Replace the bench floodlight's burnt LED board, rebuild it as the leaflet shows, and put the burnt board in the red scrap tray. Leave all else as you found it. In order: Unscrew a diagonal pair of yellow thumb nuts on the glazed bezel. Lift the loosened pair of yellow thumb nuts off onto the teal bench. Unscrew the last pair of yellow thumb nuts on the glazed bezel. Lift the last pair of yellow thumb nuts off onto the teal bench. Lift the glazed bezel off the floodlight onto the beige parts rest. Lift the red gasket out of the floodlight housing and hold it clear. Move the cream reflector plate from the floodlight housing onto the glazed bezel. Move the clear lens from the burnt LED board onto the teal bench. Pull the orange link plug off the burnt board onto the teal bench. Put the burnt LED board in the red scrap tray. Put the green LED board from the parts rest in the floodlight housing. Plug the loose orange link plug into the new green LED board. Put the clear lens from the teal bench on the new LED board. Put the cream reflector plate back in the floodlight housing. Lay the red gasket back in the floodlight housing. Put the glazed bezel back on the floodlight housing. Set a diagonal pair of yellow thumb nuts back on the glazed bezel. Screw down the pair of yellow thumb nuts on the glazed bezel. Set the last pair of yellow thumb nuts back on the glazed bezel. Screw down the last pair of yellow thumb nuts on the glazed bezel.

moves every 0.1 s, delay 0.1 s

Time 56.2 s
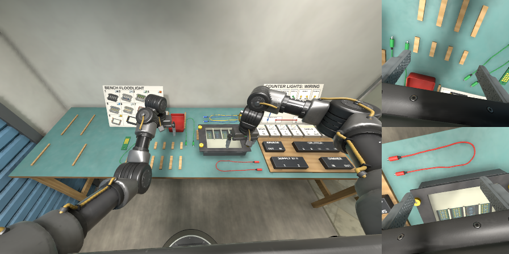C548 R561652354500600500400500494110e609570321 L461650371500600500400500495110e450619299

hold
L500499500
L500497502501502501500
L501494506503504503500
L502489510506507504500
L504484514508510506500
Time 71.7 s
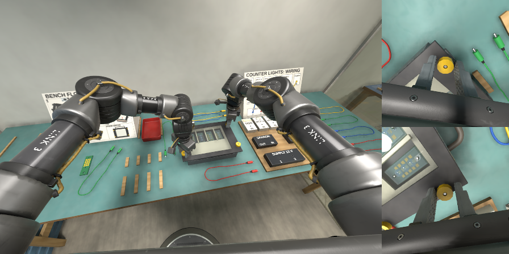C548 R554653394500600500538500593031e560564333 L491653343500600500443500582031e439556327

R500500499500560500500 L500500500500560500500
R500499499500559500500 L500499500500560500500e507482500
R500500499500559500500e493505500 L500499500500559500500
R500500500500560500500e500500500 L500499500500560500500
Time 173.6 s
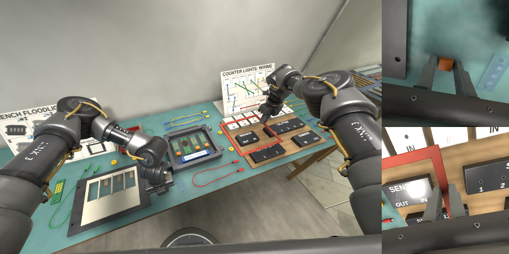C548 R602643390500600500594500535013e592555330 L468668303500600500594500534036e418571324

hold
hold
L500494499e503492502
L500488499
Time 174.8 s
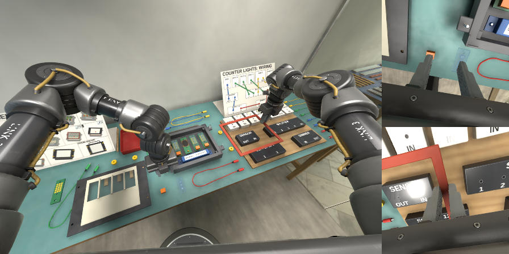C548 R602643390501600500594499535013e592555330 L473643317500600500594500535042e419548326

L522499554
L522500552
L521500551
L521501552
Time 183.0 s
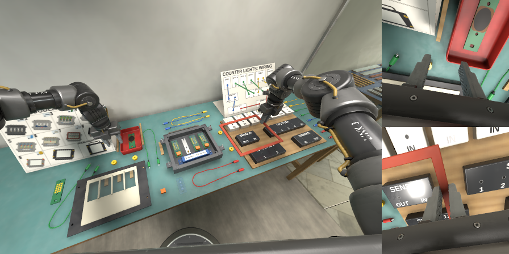C548 R602643390501600500594500535013e592555330 L400647349500600500594500534048e372549303

L477500449e464496463
L474500451e466498461
L471500453
L466501457
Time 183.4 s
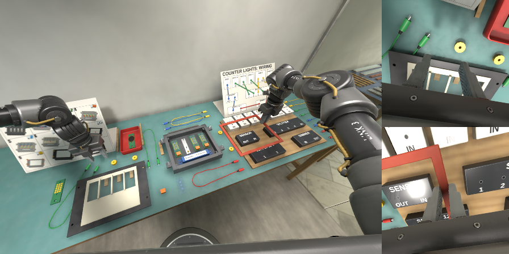C548 R602643390500600500594500535013e592556330 L390647330500600500594500534048e359548290

L461501461
L457500467
L455500472
L452500475
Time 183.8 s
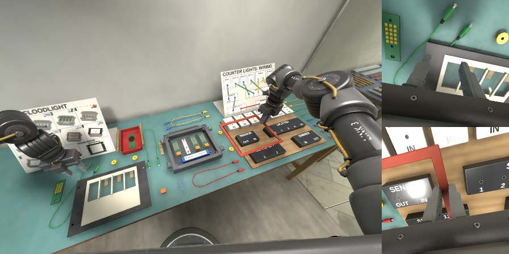C548 R602643390500600500594500535013e592556330 L373648315501600500594499534048e348550270

L450501477
L452506479500499501500
L457511481
L474518488
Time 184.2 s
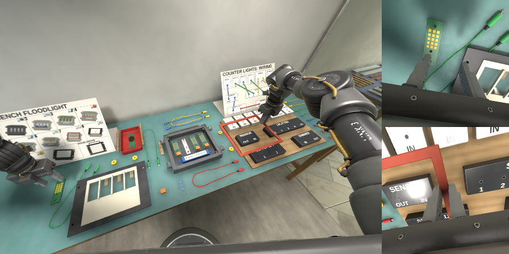C548 R602643390501600500594500535013e592556330 L350650304500600500594500535048e342553251

L490521496
L499514500
hold
hold
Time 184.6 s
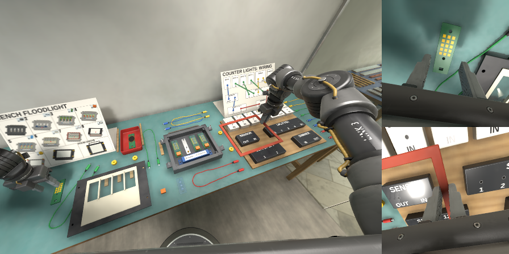C548 R602643390501600500594500535013e592555330 L347656302500600500594500535048e342555251

hold
L499512500
L499523500e502510508
L500526499e502512509
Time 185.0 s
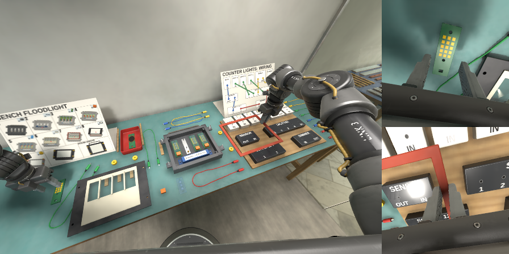C548 R602643390501600500594500535013e592555330 L347659303500600500594500535048e342555252

L500522500
L500515499
L500509499
L500504499
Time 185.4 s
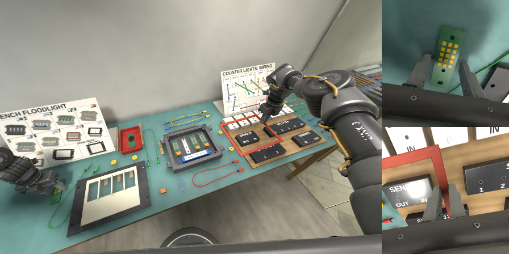C548 R602643390501600500594500535013e592555330 L347667302500600500594500535048e343558255

hold
L500500500
L500500500500500500480
hold
hold
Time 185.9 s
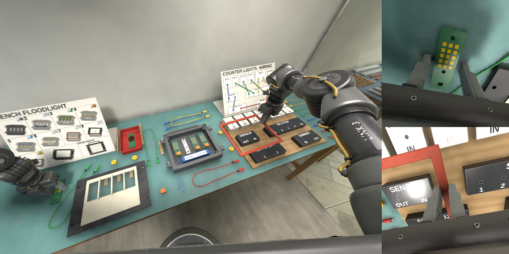C548 R602643390500600500594500535013e592555330 L347668302500600500594500535045e343559256

hold
hold
hold
L501497500500500500492
L501492500
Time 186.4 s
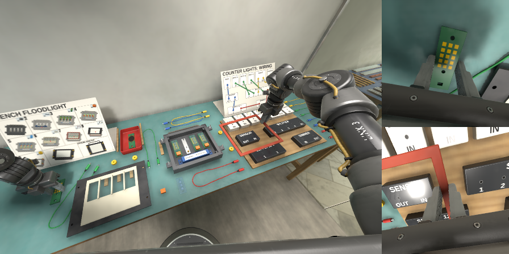C548 R602643390501600500594500535013e592555330 L347668302500600500594500535035e343559255

L500481500
L500470500
L502458501
L507453502
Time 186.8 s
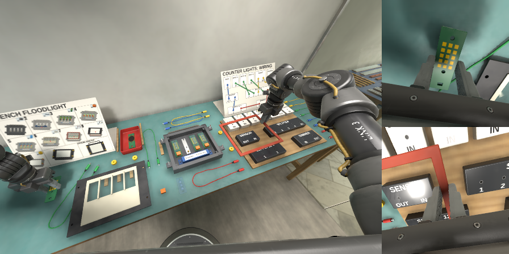C548 R602643390501600500594500535013e592555330 L348655303500600500594500535035e342555250

L521460508
L536472515
L545486519
L549495520e510494535
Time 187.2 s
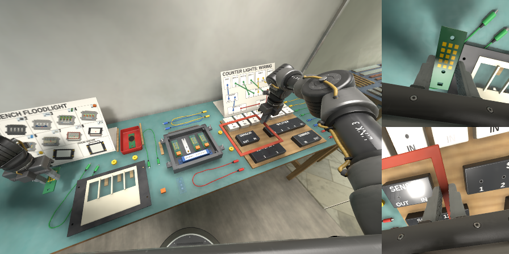C548 R602643390501600500594499535013e592555330 L358643307500600500594500535035e342553252

L550499520e512494539
L549500520e516496541
L550500520e518497542
L550500520
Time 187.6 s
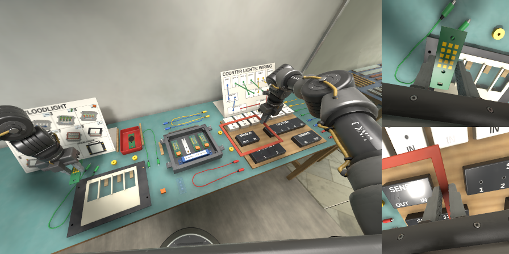C548 R602643390501600500594499535013e592555330 L382643317499600500594501535035e349550273

L550499520
L550499520
L549500519
L549500519
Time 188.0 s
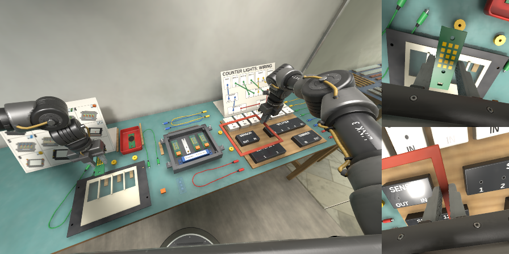C548 R602643390501600500594500535013e592555330 L401643325500600500594501535035e357550287

L550499520e537498539
L550499520e541492538
L549500519e543490535
L549499520e542493531
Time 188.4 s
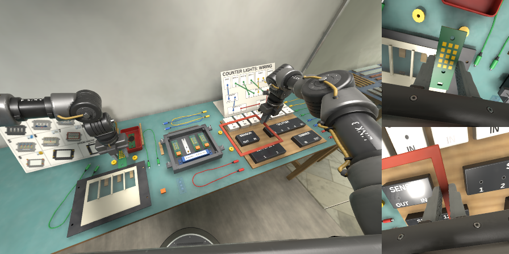C548 R602643390501600500594500535013e592555330 L425643335500600499594501535035e378549308

L549499520
L549500519
L550499520
L549499519
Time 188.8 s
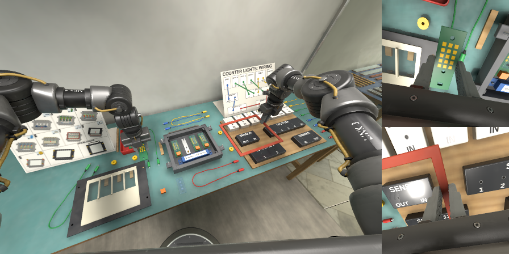C548 R602643390501600500594500535013e592555330 L444643342500600499594501535035e393549317

L549500520
L549500519
L549499520
L549499520e553501508
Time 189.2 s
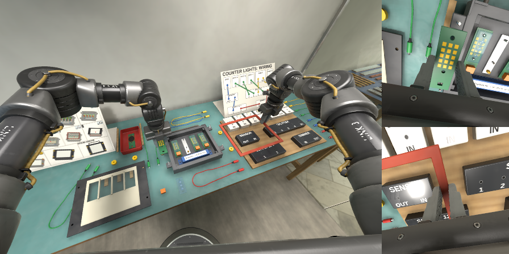C548 R602643390501600500594500535013e592555330 L468643352500600499594501535035e419551326

L549501520e555502505
L548504519e557504502
L540515516
L529527511
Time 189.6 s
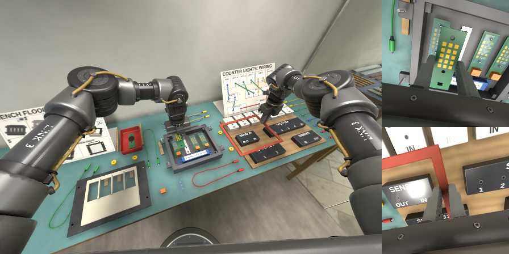C548 R602644390500600500594500535013e592556330 L486645360500600499594500535035e438552327

L515531506
L502525503
L498515500
hold
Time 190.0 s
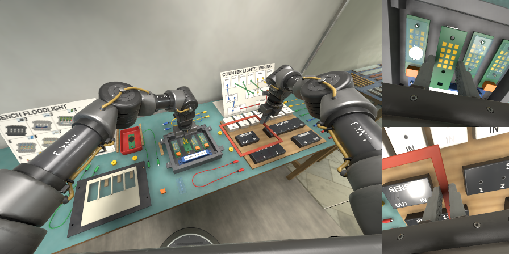C548 R602644390500600500594500535013e592556330 L492657362500600500594500535035e451562325

hold
L500500499
hold
L499503500
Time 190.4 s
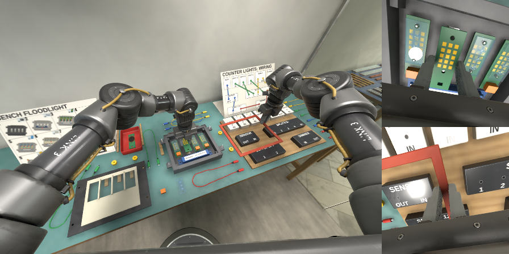C548 R602644390500600500594500535013e592556330 L492657362500600500594500535035e450562325

L499505500
L500507499
L501509500
L501510500
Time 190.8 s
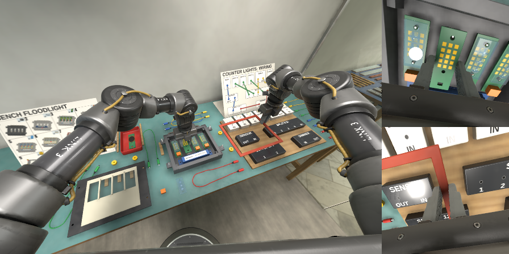C548 R602644390501600500594500535013e592556330 L492660362500600500594500535035e452564325

L500509499
L499506500
hold
hold
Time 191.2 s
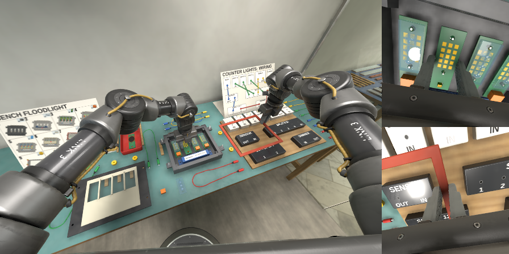C548 R602644390500600500594500535013e592556330 L492663362500600500594500535035e452566324

L500500499500501500500
hold
hold
L500500500500500500514
L500500500500500500507
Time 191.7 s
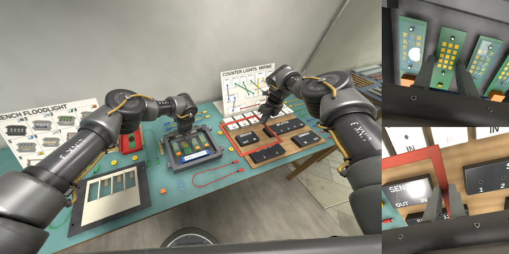C548 R602644390500600500594500535013e592556330 L492663362500600500594500534035e452566324

hold
hold
hold
L499496500
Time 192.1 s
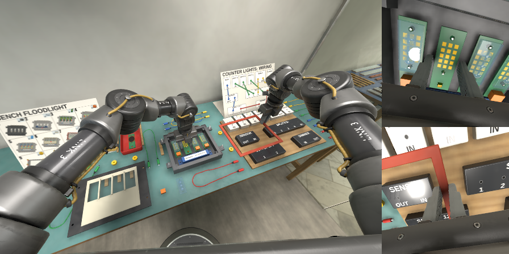C548 R602644390500600500594500535013e592556330 L492663362500600500594500534042e452566324

L499490499
L500478500
L499468498
L495462487
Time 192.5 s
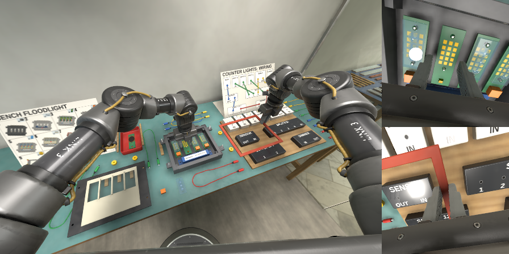C548 R602644390500600500594500535013e592556330 L492658362500600500594500534042e451563325

L489463475500500500497e467468505
L483475462e461476503
L479489451e461483501
L479498448e468488499
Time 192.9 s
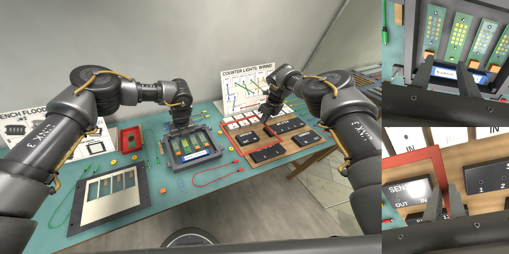C548 R602643390500600500594500535013e592555330 L487643349500600501594500534039e433549327

L478501447e472494498
L478501447e473498498
L478500447e476499498
L478502446
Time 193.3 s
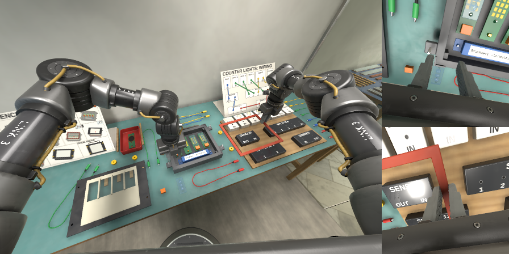C548 R602643390500600500594500535013e592555330 L479642330500600501594500534039e424547326

L478504447
L481515454
L485526464
L492530479
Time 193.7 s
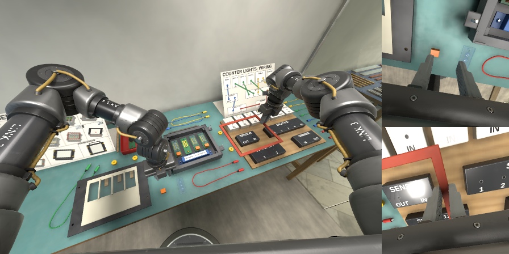C548 R602644390501600500594500535013e592556330 L470646309500600501594499534039e418551326

L497527493
L499516499
hold
L500500499
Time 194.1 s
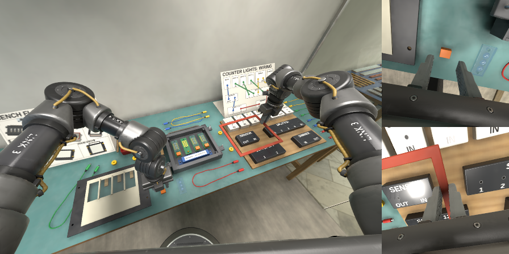C548 R602644390500600500594500535013e592556330 L468656303500600500594500534039e418561325

hold
L500502500
L500511500
L500521500
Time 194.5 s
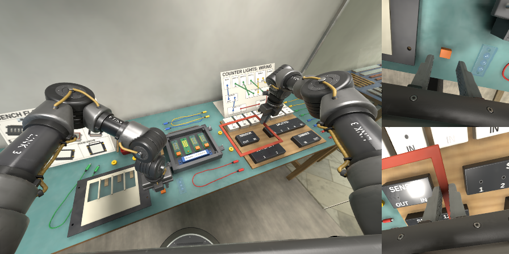C548 R602644390500600500594500535013e592556330 L468657303500600500594500534039e418563325

L500523499
L500521499e502516498
L500515500500499500500e502509499
L500509500
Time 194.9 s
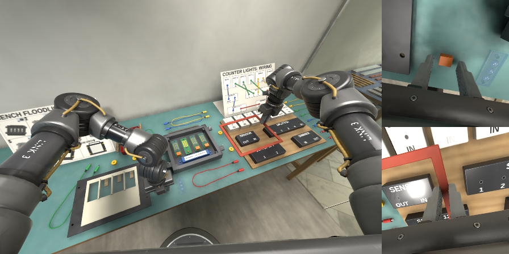C548 R602643390501600500594500535013e592555330 L468666303500600500594500535039e418570324

L500504500
hold
L500500499
L500500499500500500461
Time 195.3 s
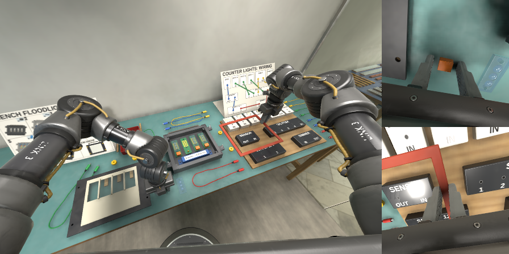C548 R602643390500600500594500535013e592555330 L468668303500600500594500535039e418570324

hold
hold
hold
hold
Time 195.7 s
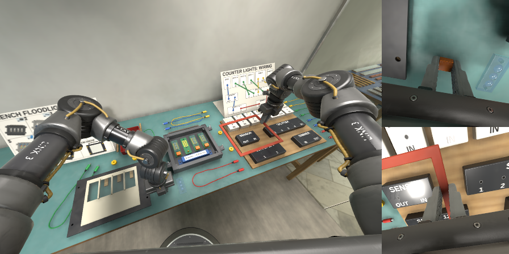C548 R602643390500600500594500535013e592555330 L468668303500600500594500535021e418570324

hold
L500497500
L500492500
L500480500
L500468500
L502458503
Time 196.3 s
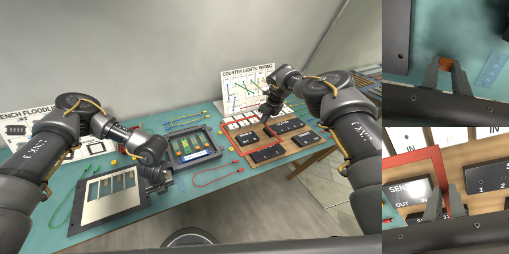C548 R602643390500600500594500535013e592555330 L468662303500600500594500535021e418564325

L505453508
L513461522
L521475536
L525488544e514484502
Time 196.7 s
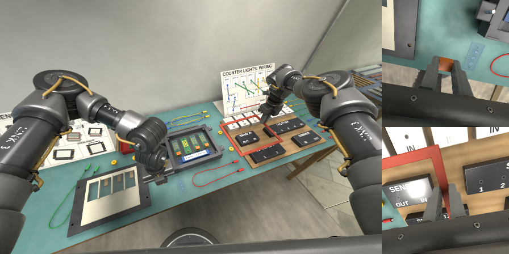C548 R602643390501600500594500535013e592555330 L471646308500600500594500535021e419552326

L527496548
L528500548
L527500547
L527500547
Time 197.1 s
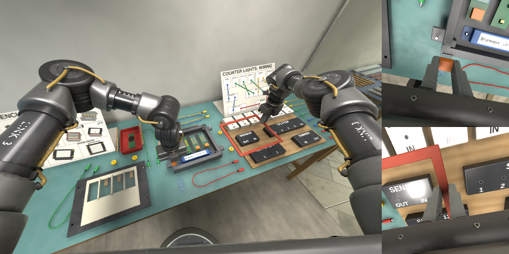C548 R602643390501600500594500535013e592555330 L482643327499600499594501535021e428547326

L527503547
L524513542
L519523534
L510528519
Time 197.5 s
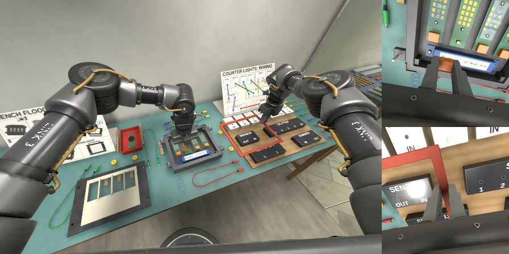C548 R602643390500600500594500535013e592555330 L494646349499600499594501535021e446552326

L503526506
L499517500
L499506499501501499500
hold
